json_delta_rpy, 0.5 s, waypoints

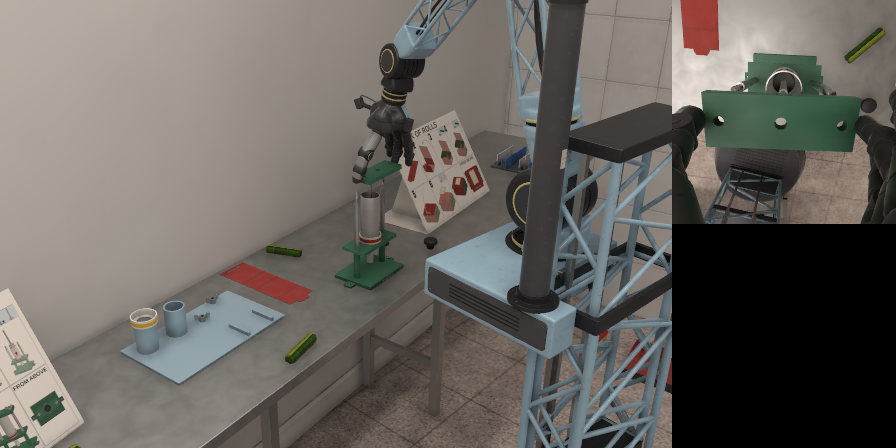R 573 -10 1095, 21 6 -98, 22 -98 -1, 137, tips 0 -84 176, 30 99 175, 0 76 178, -30 100 175. Base. Camera -696 1162 1729, 70 -57 -42, -64 -77 -1

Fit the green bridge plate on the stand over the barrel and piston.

{"arm": {"position": {"x": 22.6, "y": 5.3, "z": -6.5}, "grip": 0.81, "thumb": {"thumb_x": 0.0, "thumb_y": 19.0, "thumb_z": 4.0}, "index": {"index_x": 0.0, "index_y": -0.2, "index_z": 0.1}, "middle": {"middle_x": 0.0, "middle_y": -27.9, "middle_z": 2.1}, "ring": {"ring_x": 0.0, "ring_y": -0.2, "ring_z": 0.1}}, "base": {"forward": -0.3, "left": 0.0, "turn_left": 0.0}}
